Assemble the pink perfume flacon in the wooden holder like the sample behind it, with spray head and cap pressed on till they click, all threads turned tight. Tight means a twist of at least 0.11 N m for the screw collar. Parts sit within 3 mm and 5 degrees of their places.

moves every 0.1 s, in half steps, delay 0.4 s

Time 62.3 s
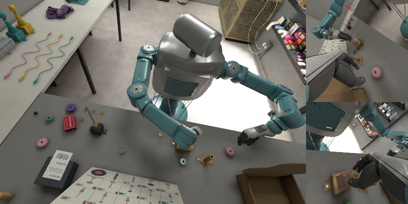C555 R564674319501600500578499562030t516524625i524569626m506569625e502638354 L634669315502595469600498502017t515476624i515431625m507457574e695647381

hold
Rt499503500i500495500m500498500
Rt499506500i500493500m500495500
Ri500493499
Rt500501500i500493499m500495500
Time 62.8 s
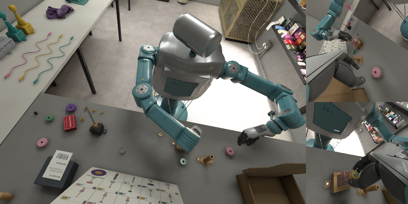C555 R564674319500600500577499564030t516524625i524569626m506569625e504638354 L634669315502595469600498502017t515476624i515431625m507457574e695647381

Ri499498499m500495500
Rt500502499m501500500
Rt501513497i499495499m500498499
Rt502521494i499490497m500494497
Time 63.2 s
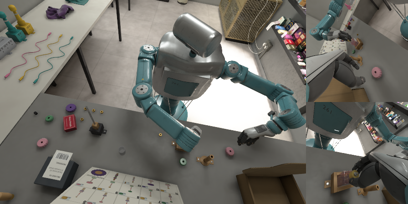C555 R564674319500600500577500564022t515526625i525563626m506564625e504638354 L634669315502595469600498502017t515476624i515431625m507457574e695647381

R500500500500506500500m499492497
R500500500500544500500i498489497
R500500500499584502500e399506516
R498502499500606500500t503519495m500492497
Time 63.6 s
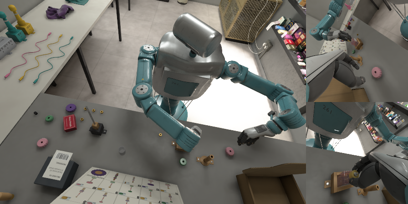C555 R564674319500600500577500563020t515529624i524563626m506564625e504638354 L634669315502595469600498502017t515476624i515431625m507457574e695647381

R500500500499610497500t503521493i497488496m500491496
R500500500499606497500t504524492i497486495m500490495e425468526
R500500500499600497500t504525491m500489495
R500500500501596498500
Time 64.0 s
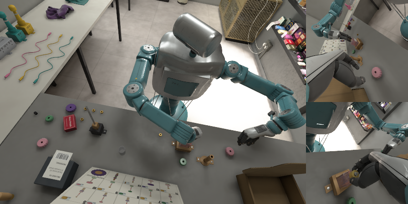C555 R564674319499600500598501519019t514529624i525563626m506563625e489638356 L634669315502595469600498502017t515476624i515431625m507457574e695647381

R500500500501596498500m500490496e498466506
R500500500501598498500
R502500501501604498500
R503500499500610500500
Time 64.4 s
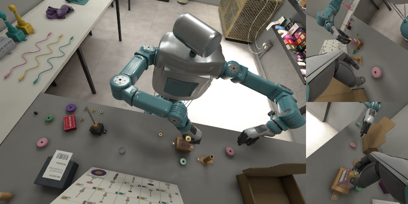C555 R564674319499600500585500448018t514529624i524562626m506563625e478630361 L634669315502595469600498502017t515476624i515431625m507457574e695647381

R501500498500612500500
R501500498500612500500e592476485
R500500500500612500500e599478490
R500500500500612500500
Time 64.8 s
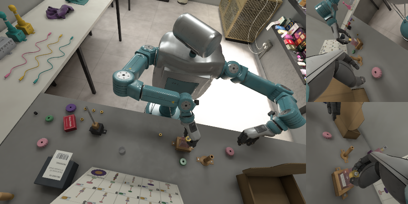C555 R564674319500600500528501404018t514530624i524562626m506563625e485624359 L634669315502595469600498502017t515476624i515431625m507457574e695647381

R500500500500610500500e598506496
R500500500500600500500
R502500501499578502500
R502500501499550502500
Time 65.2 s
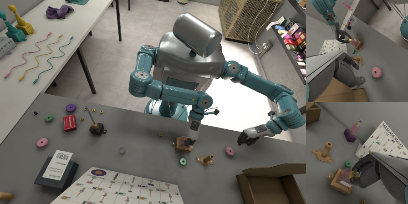C555 R564674319500600500450500413018t514530624i524562626m506563625e505621357 L634669315502595469600498502017t515476624i515431625m507457574e695647381

R500500500500524500500
Rt505519494i498489496m499492496
Rt505517495m499492497
hold
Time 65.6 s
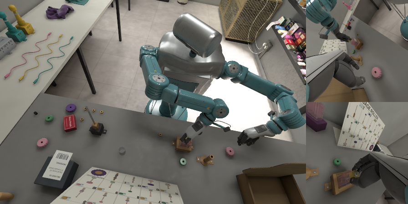C555 R564674319500600500410500456018t514530624i524562626m506563625e520624357 L634669315502595469600498502017t515476624i515431625m507457574e695647381

R500500500t502510497i499494498m500496498
Rt499501500i500499500m501500500
Rt499499500i500501500m501501500
R500500500498502499500t499499500i500501500m500502500
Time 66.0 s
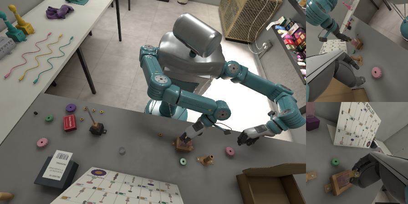C555 R564674319500600500410500457019t515529624i525563626m505563625e520624357 L634669315502595469600498502017t515476624i515431625m507457574e695647381

R500500500500482500500t500499500i500502500m500502500
R500500500500438500500t500498500i500503500m500503500e451480498
R500500500500404500500t501496500i499505500m500505500
R500500500500392500500t501498500
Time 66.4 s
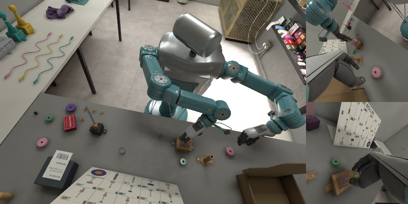C555 R564674319500600500409500458023t514527625i525564626m506565625e520624357 L634669315502595469600498502017t515476624i515431625m507457574e695647381

R500500500500390500500i499502500m500501500e401492506
R500500500500390500500
R499500502500390500500
R500500500502390501500e407524517
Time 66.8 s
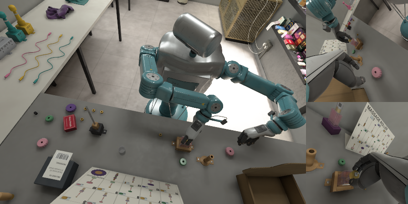C555 R564675319500600500448500415030t515524625i524569626m506569625e506621357 L634669315502595469600498502017t515476624i515431625m507457574e695647381

R498500499502392501500
R498498499501396498500
R499500497501400498500
R499502497500402500500
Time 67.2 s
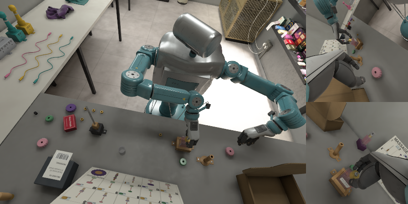C555 R564675319499600500535500406030t515524625i524569626m506569625e486623359 L634669315502595469600498502017t515476624i515431625m507457574e695647381

R501502498500402500500
R501500498500400500500
R500500500500396500500
R500502500500394500500e574520476
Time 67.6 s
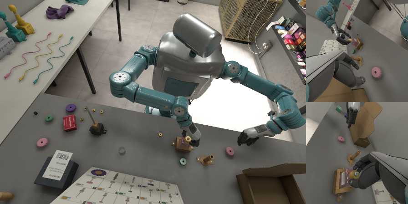C555 R564674319500600500584500445030t515524625i524569626m506569625e477631361 L634669315502595469600498502017t515476624i515431625m507457574e695647381

R502502501499392502500
R502500501499408502500
R502500501500430500500
R498500499500460500500
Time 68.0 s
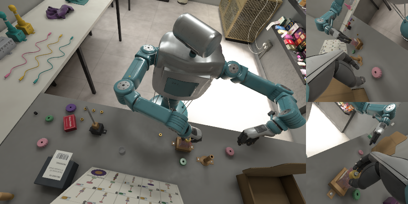C555 R564675319500600500597500525030t515524625i524569626m506569625e487639357 L634669315502595469600498502017t515476624i515431625m507457574e695647381

R498500499499484502500
hold
R500500500
Rt500503500i500497500m500499500
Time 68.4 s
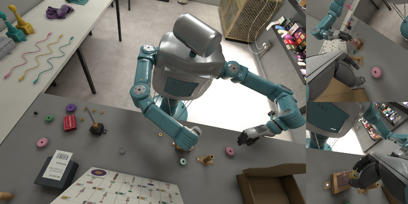C555 R564675319501600501577499564030t515524625i524569626m506569625e504639354 L634669315502595469600498502017t515476624i515431625m507457574e695647381

Rt500506500i500493500m500495500
hold
Rt500501499i500493499m500495500
Rt500500499i500498499m500495500
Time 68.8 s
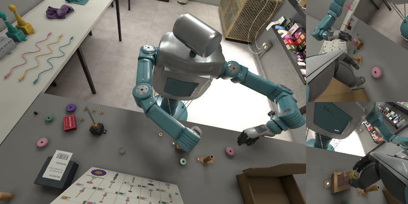C555 R564674319500600500577500564029t515525625i524569626m506569625e505638354 L634669315502595469600498502017t515476624i515431625m507457574e695647381

Rt501509498i499494498m500498499
Rt502520495i498491497m500495497
Rt503528491i498487496m500491495
R500500500500502500500
R500500500498536499500i498486496m499490496
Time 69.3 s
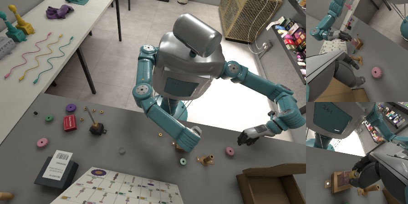C555 R564674319500600500577500564023t515526624i524563626m506563626e505638354 L634669315502595469600498502017t515476624i515431625m507457574e695647381

R500500500498578499500e403504511
R498500499500604500500
R500500500501610498500
R500500500499606497500
